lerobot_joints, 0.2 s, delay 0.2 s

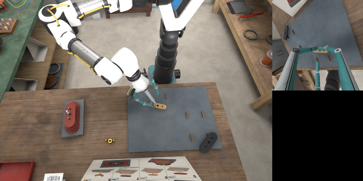R joints 88 74 -91 119 -88 59 12, 471 -180 88, 23 38 -90, -80 -45 -39, 40, tips 0 -7 200, 6 3 200, -56 33 199. Torso joints 306. Base. Camera 800 -266 822, -49 1 -87, 8 100 -3
{"j1.pos": 87.5, "j2.pos": 73.9, "j3.pos": -90.6, "j4.pos": 119.3, "j5.pos": -88.4, "j6.pos": 59.4, "j7.pos": 11.8, "grip.pos": 23, "thumb_x.pos": 0.0, "thumb_y.pos": -6.9, "thumb_z.pos": 199.7, "index_x.pos": 5.7, "index_y.pos": 3.5, "index_z.pos": 199.6, "middle_x.pos": -56.4, "middle_y.pos": 32.7, "middle_z.pos": 199.4, "t1.pos": 305.8, "forward.pos": 0.0, "left.pos": 0.0, "turn_left.pos": 0.0}

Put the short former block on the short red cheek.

{"j1.pos": 78.3, "j2.pos": 76.0, "j3.pos": -91.6, "j4.pos": 115.2, "j5.pos": -76.2, "j6.pos": 45.7, "j7.pos": -11.8, "grip.pos": 22, "thumb_x.pos": 0.0, "thumb_y.pos": -6.9, "thumb_z.pos": 199.7, "index_x.pos": 5.3, "index_y.pos": 2.9, "index_z.pos": 199.3, "middle_x.pos": -56.4, "middle_y.pos": 32.5, "middle_z.pos": 199.5, "t1.pos": 305.8, "forward.pos": 0.0, "left.pos": 0.0, "turn_left.pos": 0.0}
